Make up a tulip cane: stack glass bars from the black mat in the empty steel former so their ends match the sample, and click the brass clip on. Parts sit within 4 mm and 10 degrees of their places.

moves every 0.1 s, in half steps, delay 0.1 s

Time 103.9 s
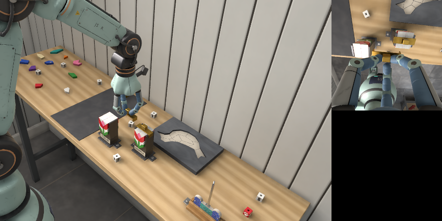C538 R472662452502600502540501408014t500482647i513509647m490506644e419554399

R422524543502498501500
R441534534t500504498i498496498m499501500
R467536518t500505498i496495498m500500501
R485528507t500507497i493493496m503498499
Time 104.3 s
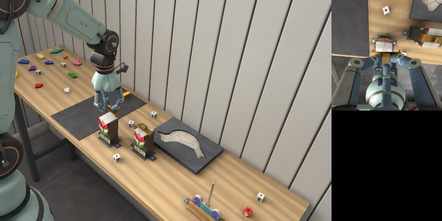C538 R457668461503600502541500409016t500482647i514508647m488507644e416554400

R496514502t500509497i491492495m505497498
Rt500508497i492492495
Rt500506497i494493496m501500499
Rt500504498i497493497m498502501
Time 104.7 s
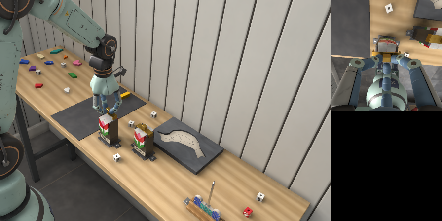C538 R456671461503600502541501409012t500483646i513509647m493504643e416554402

R500502500500504500500t500503499i499495498m495503502
R498508499500510500500t500502499i499496499
R497512500500510500500t500503499i498495498
R498514499500506500500t500505498i496494498m500499500
